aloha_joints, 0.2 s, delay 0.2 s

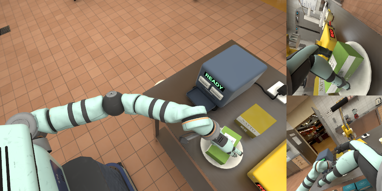R joints 18 82 62 135 119 -78 133, 381 -261 323, 39 90 -20, 92 -39 0, 81, tips 13 -10 103, 18 89 104, 3 90 105. L joints 100 11 -49 54 -133 66 138, 656 -168 47, 39 -4 -92, -22 97 -13, 81, tips 12 8 104, 18 -87 105, 3 -85 105. Torso joints 142. Camera 389 -148 647, 21 46 -86, 83 -54 -8
[1.753, 0.192, -0.851, 0.940, -2.328, 1.157, 2.401, 1.00, 0.012, 0.008, 0.104, 0.018, -0.087, 0.105, 0.003, -0.085, 0.105, 0.312, 1.430, 1.078, 2.357, 2.081, -1.361, 2.318, 1.00, 0.013, -0.010, 0.103, 0.018, 0.089, 0.104, 0.003, 0.090, 0.105, 0.142]

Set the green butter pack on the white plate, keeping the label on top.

[1.774, 0.201, -0.848, 0.947, -2.323, 1.178, 2.402, 1.00, 0.012, 0.010, 0.103, 0.018, -0.089, 0.104, 0.003, -0.089, 0.105, 0.312, 1.431, 1.079, 2.357, 2.081, -1.361, 2.318, 1.00, 0.013, -0.010, 0.103, 0.018, 0.089, 0.104, 0.003, 0.090, 0.105, 0.143]
